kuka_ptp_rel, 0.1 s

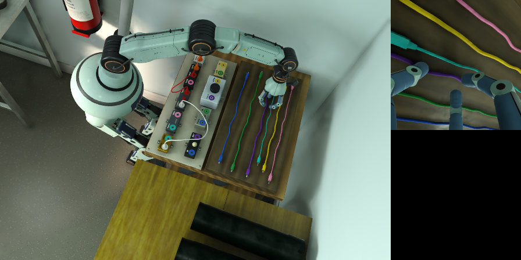R joints -14 46 52 -17 75 107, 621 92 856, 1 -24 -97, 2 -97 24, 41, tips 0 -51 146, 15 9 146, -15 9 147. Torso joints 158. Base. Camera 456 -778 2196, -7 43 -90, 95 31 8

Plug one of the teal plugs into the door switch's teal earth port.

PTP_REL {A1 0.02, A2 0.54, A3 -2.25, A4 0.83, A5 1.71, A6 -0.71}
GRIP(41.6)
